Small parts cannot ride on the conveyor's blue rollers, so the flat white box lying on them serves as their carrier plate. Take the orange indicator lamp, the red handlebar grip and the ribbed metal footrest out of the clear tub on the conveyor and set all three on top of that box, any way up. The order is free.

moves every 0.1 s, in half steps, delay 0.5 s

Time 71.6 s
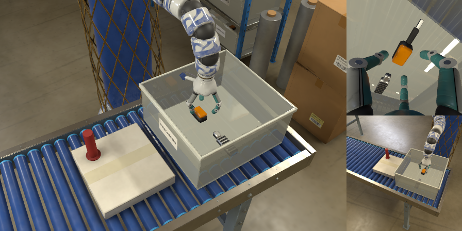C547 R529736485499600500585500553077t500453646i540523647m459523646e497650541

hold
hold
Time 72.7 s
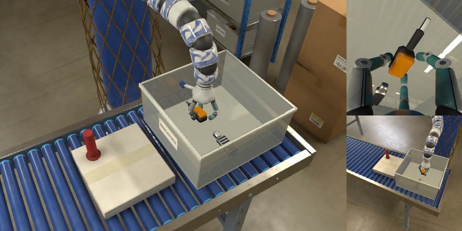C547 R528743485500600500585500553055t500465647i531518647m469518647e494654540

R503460499i496491498m504491498
R501428496t500514496i497490498m503490498
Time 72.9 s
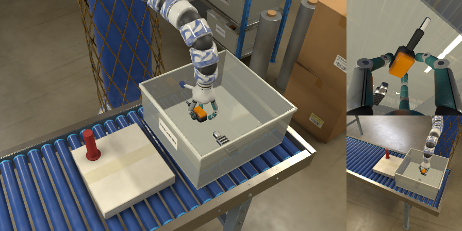C547 R528743485500600500585500553053t500465647i529518647m470518647e494654540

R502398494
R496376488
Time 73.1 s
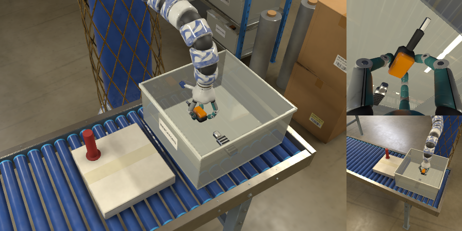C547 R528743485500600500585500553045t500465646i523517645m476517645e494654540

R491364479i498489498m502489498
R480364473e524428492
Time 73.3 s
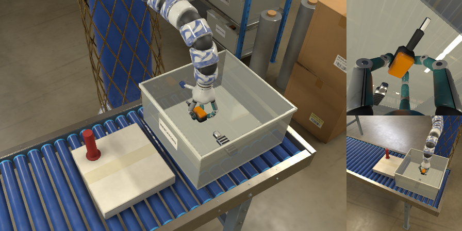C547 R528742485500600500585500553043t500465646i522516645m478516644e495653540

R473366462e520428475
R459374450i499489498m501489498
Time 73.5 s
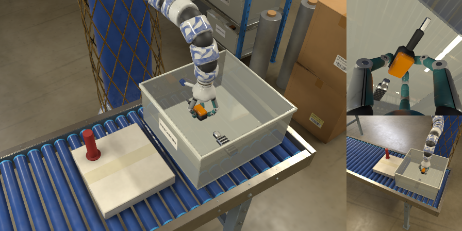C547 R528736485500600500585500553044t500465647i522516645m477516645e497650542

R446386437
R431402427
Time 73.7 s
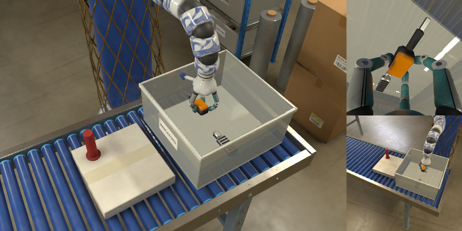C547 R528726484501600500585500553044t500465647i522516645m477516645e499645543

R419418419t500516495i500489498m500490498
R409438413
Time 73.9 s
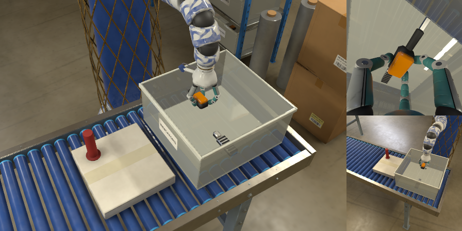C547 R526715481501600500585499553044t500464647i522515645m477515645e500639542

R405452405e455474404
R400470403e443476402
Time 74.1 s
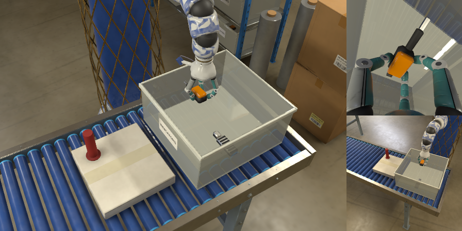C547 R523705477501600500585499553044t500464647i522515645m477515645e501634539

R397484404
R396494406
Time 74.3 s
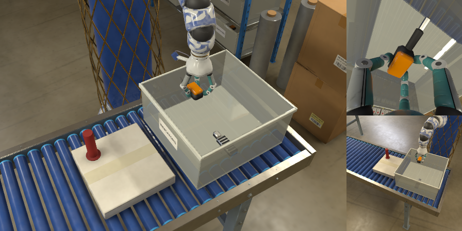C547 R518698471501600500585499553044t500464647i522515645m477514645e500631533

R396498406
R400514407
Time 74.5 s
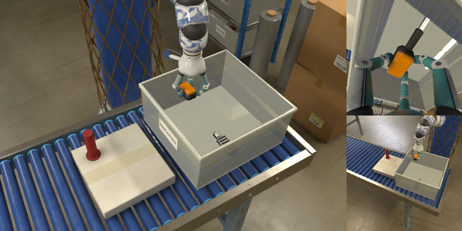C547 R511693464501600500585500553044t500464647i523514645m477514645e496630526

R404538413
R418570427
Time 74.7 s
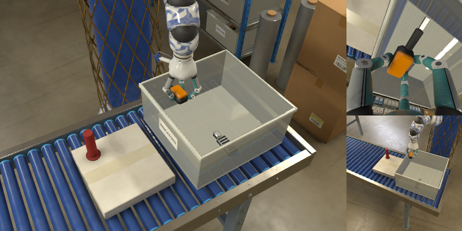C547 R502691455500600500585500552044t500464647i523514645m477514645e491628518

R435598446
R454618462
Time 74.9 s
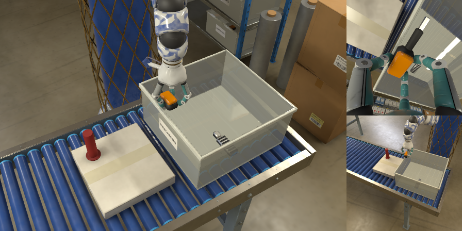C547 R494691448500600500585500553044t500464647i523514645m477514645e486628510

R474630478
R485626490
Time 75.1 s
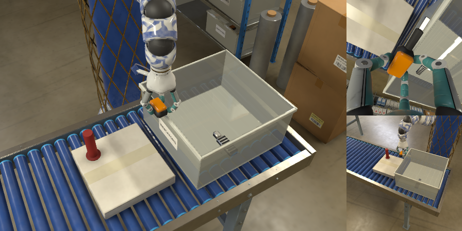C547 R486692440500600500585500553044t500464647i523514645m477514645e478629503

R494612498
R499582502
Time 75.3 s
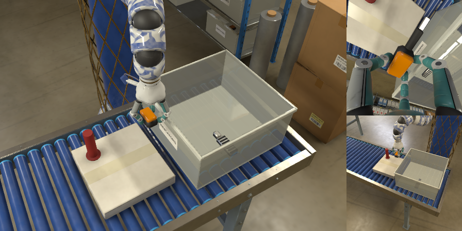C547 R481696435500600500585500553044t500464647i523514645m477514645e475631500

R500546504e482516496
hold
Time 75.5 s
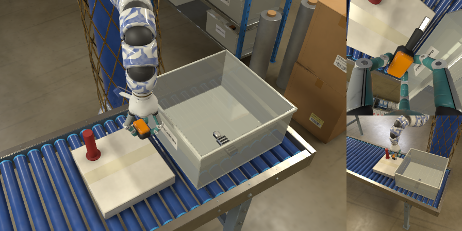C547 R476707430499600501585500553044t500464647i523514645m477514645e466637494

hold
hold
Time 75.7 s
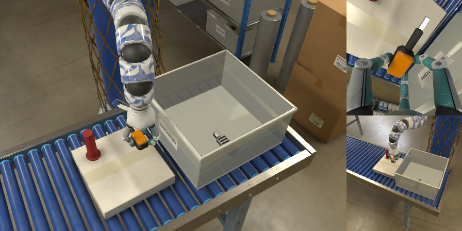C547 R474718429499600501585500553044t500464647i523514645m477514645e462642493

hold
R500514504
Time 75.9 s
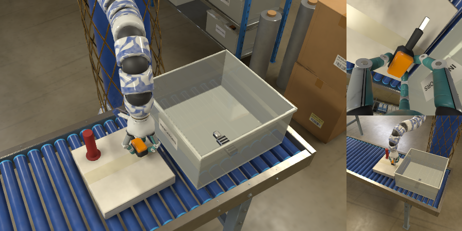C547 R474725428499600501585500553044t500464647i523514645m477514645e460644492

R500530504
R500536504
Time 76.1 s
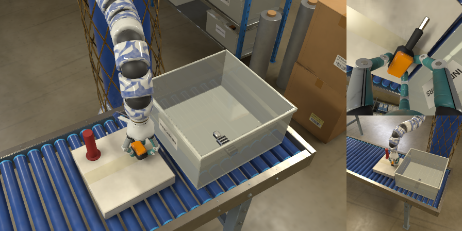C547 R474726429500600500585500553044t500464647i523514645m477514645e460644493

R501530503
R501516503
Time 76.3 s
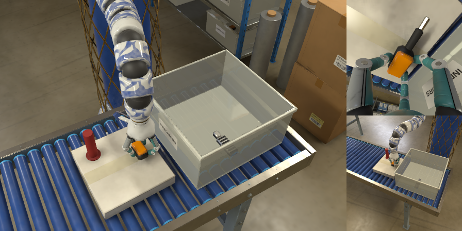C547 R474726429500600500585500553044t500464647i523514645m477514645e460644493

hold
R501500503
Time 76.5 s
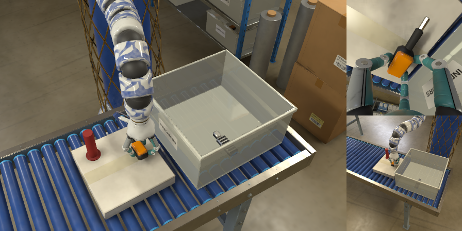C547 R474728429500600500585500553044t500464647i523514645m477514645e460645493

hold
hold
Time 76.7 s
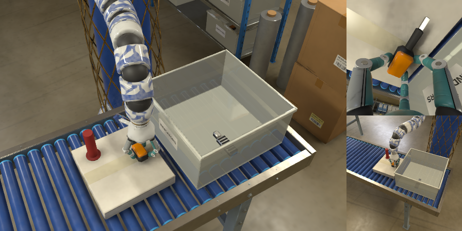C547 R474731429500600500585500553044t500464647i523514645m477514645e459646492

R501498503t500509498i500496500m500496500
Rt500499500i500499500m501500500
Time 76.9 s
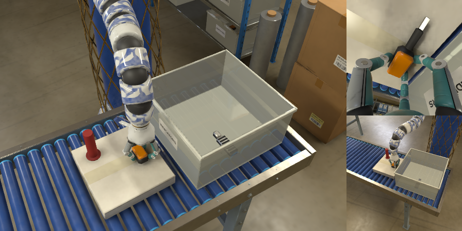C547 R474733429500600500585500553044t500464647i523514645m477514645e458646492

Rt500498500i502501500m498501500
Rt500496500i504502500m496501500
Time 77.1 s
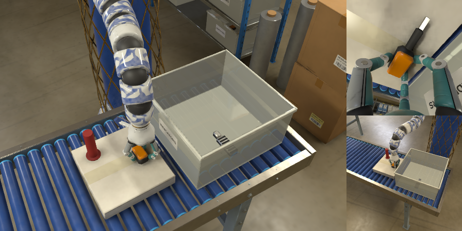C547 R474733429500600500585500553044t500464647i523514645m477514645e458646492

Rt500491500i513507501m487506501
Rt500491500i514507501m486506501
Rt500497500i511505501m490505501
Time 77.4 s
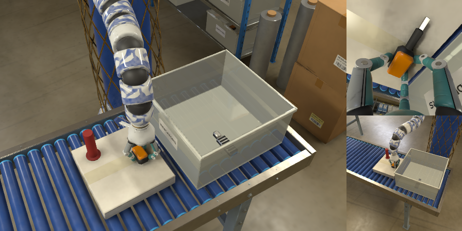C547 R474733429500600500585500553045t500463647i523515645m477515645e458646492

Rt500502500
Ri502500500
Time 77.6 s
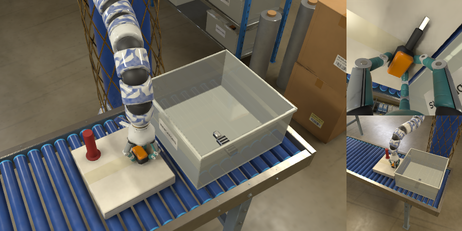C547 R474733429500600500585500553047t500461647i523515645m477516645e458646492

hold
Rm499500500
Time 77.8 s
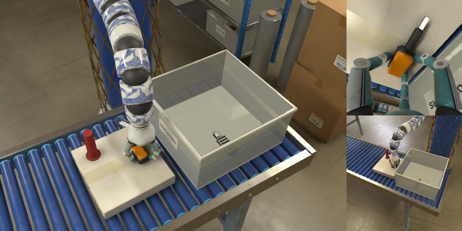C547 R474733429500600500585500553061t500456647i530519646m470518646e458646492

hold
hold
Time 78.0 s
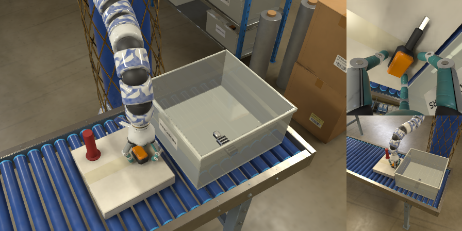C547 R474733429500600500585500553071t500454647i537522646m464521646e458646492

R501468503t500501499i499500500m500500501
R501436503
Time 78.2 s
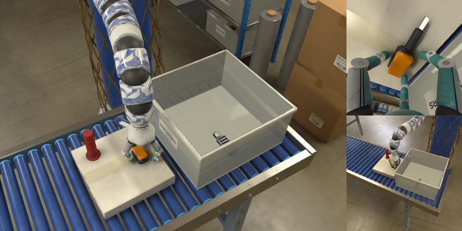C547 R474733429500600500585500553071t500456647i538522646m462522646e458646492

R505400504t500501500m501500500
R507378503
R516370508
R526366510
R546370515
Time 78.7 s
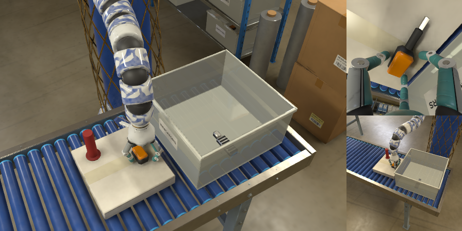C547 R474731429500600500585500553071t500457647i538522646m462522647e460645493

R564380522
R588402526
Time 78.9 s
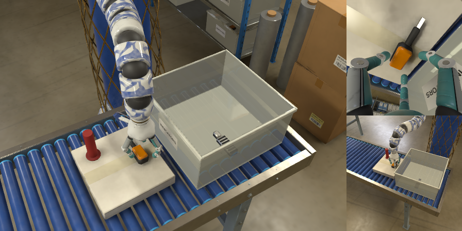C547 R474722429501600499585500553070t500457646i537522646m463522647e463642495

R610428532
R625458536e550436510
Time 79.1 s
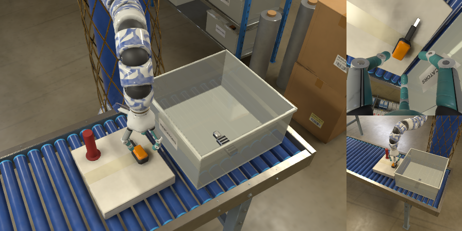C547 R475712429501600499585500553069t500457647i537522646m463522646e467637496

R634478537e543444510
R635488538
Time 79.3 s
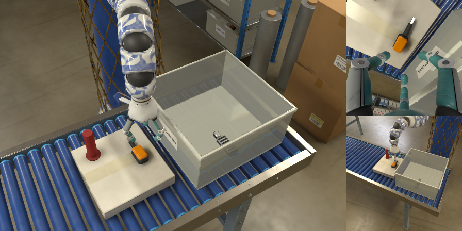C547 R479701430501600499585500553069t500457647i537522646m463522646e472632497

R645492541
R640504543
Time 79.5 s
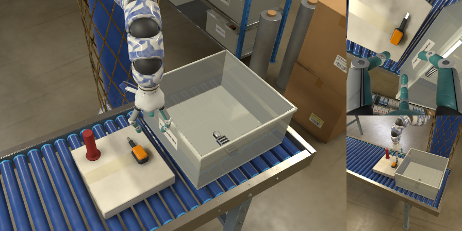C547 R486694432501600499585500553069t500457647i537522646m463522646e477628498

R637510540
R635522539
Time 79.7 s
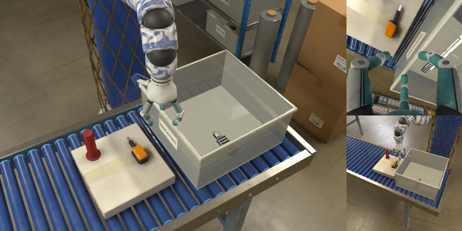C547 R495691435500600500585500552069t500457647i537522646m463522646e481624499

R630534540
R621554536
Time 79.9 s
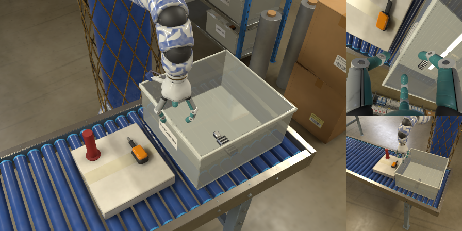C547 R507690437499600500585501553069t500457647i537522646m463522646e485621499

R611572535
R586586526
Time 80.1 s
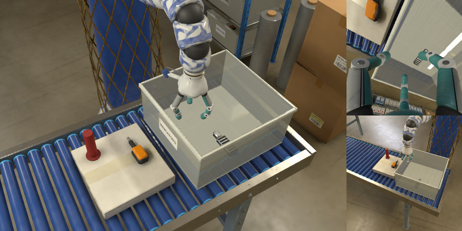C547 R518691441499600500585501553069t500457647i537522646m463522646e488619498

R565600520
R540598513
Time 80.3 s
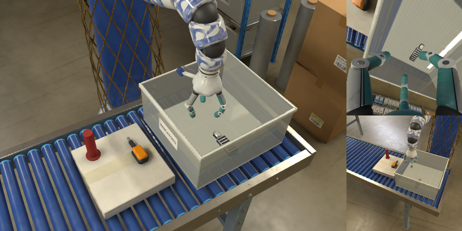C547 R529693444499600500585501553069t500457647i537522646m463522646e491618496

R522592508
R509564503
